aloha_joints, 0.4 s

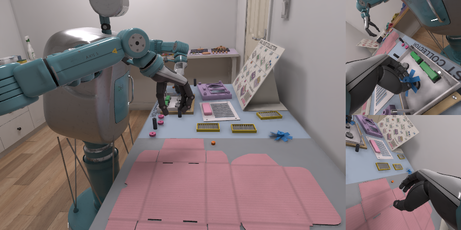R joints 95 95 -63 131 97 -65 8, 428 -335 166, 0 0 -100, 86 50 0, 36, tips 16 21 125, 24 72 125, 6 72 125. L joints 76 72 -65 132 103 -60 -38, 391 189 63, 5 -4 -100, 0 100 -4, 15, tips 15 -30 124, 23 -59 125, 6 -61 125. Torso joints 169. Base. Camera 513 -970 418, -13 91 -39, 99 11 -6
[1.329, 1.260, -1.127, 2.298, 1.794, -1.045, -0.672, 0.16, 0.015, -0.030, 0.124, 0.023, -0.059, 0.125, 0.006, -0.061, 0.125, 1.664, 1.662, -1.106, 2.289, 1.700, -1.140, 0.135, 0.38, 0.016, 0.021, 0.125, 0.024, 0.072, 0.125, 0.006, 0.072, 0.125, 0.169, 0.000, 0.000, 0.000]

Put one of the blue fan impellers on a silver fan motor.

[1.283, 1.255, -1.152, 2.283, 1.754, -1.009, -0.701, 0.00, 0.016, -0.045, 0.120, 0.022, -0.053, 0.122, 0.006, -0.053, 0.122, 1.665, 1.660, -1.105, 2.288, 1.699, -1.142, 0.136, 0.37, 0.016, 0.021, 0.125, 0.024, 0.072, 0.125, 0.006, 0.072, 0.125, 0.168, 0.000, 0.000, 0.000]
